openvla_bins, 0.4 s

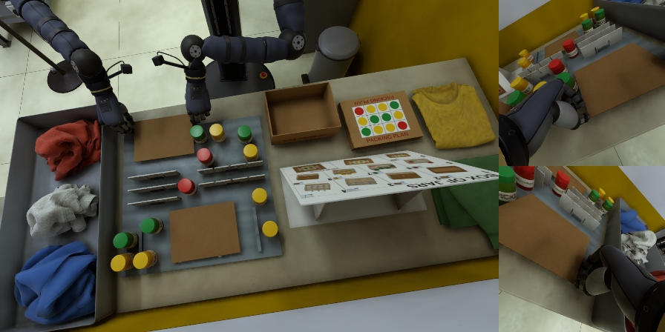R -413 -141 798, 9 27 96, 13 95 -28, 4, tips 14 33 125, 15 61 126, 6 43 74, -10 40 66, -21 39 59. L -196 -173 796, -20 31 93, -14 -95 28, 4, tips 14 -34 125, 15 -61 126, 6 -44 75, -10 -40 66, -21 -39 59. Base. Camera 733, -6 -28 -96

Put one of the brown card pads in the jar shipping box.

125 112 70 128 128 128 11 129 128 127 128 128 127 128 128 128 128 128 128 128 128 128 125 112 69 128 128 128 13 129 128 127 128 128 128 128 128 128 128 128 128 128 128 128 128 128 128
